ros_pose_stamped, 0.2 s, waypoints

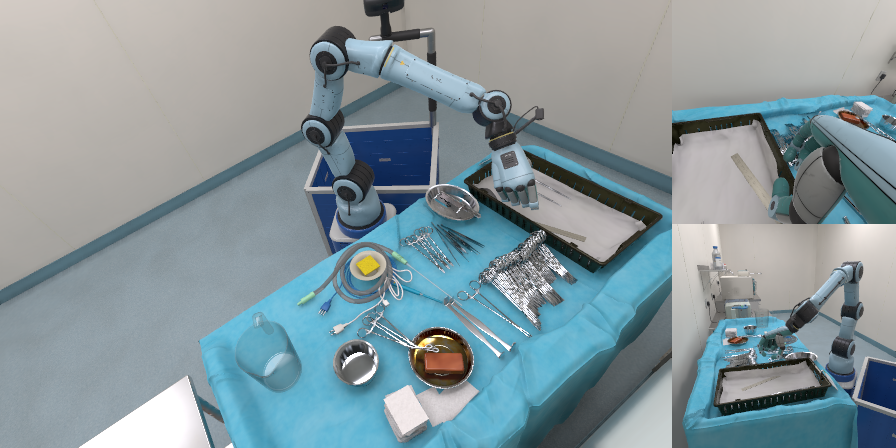R 462 542 103, 1 39 -92, 100 4 3, 15, tips 20 33 128, 21 79 130, 7 52 88, -12 48 79, -25 46 71. Camera 1219 332 848, -63 -29 -71, -21 96 -21
pose: {position: {x: 0.4623, y: 0.5419, z: 0.1030}, orientation: {x: -0.676, y: -0.709, z: -0.149, w: 0.132}}
gripper: {position: 0.0149}
thumb: {thumb_x: 0.0204, thumb_y: 0.0329, thumb_z: 0.1284}
index: {index_x: 0.0207, index_y: 0.0791, index_z: 0.1298}
middle: {middle_x: 0.0073, middle_y: 0.0521, middle_z: 0.0881}
ring: {ring_x: -0.0119, ring_y: 0.0477, ring_z: 0.0785}
little: {little_x: -0.0252, little_y: 0.0463, little_z: 0.0708}

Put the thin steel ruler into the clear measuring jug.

pose: {position: {x: 0.4737, y: 0.5834, z: 0.0876}, orientation: {x: -0.747, y: -0.638, z: -0.148, w: 0.116}}
gripper: {position: 0.0153}
thumb: {thumb_x: 0.0205, thumb_y: 0.0322, thumb_z: 0.1285}
index: {index_x: 0.0202, index_y: 0.0793, index_z: 0.1291}
middle: {middle_x: 0.0069, middle_y: 0.0513, middle_z: 0.0874}
ring: {ring_x: -0.0120, ring_y: 0.0478, ring_z: 0.0782}
little: {little_x: -0.0256, little_y: 0.0461, little_z: 0.0707}
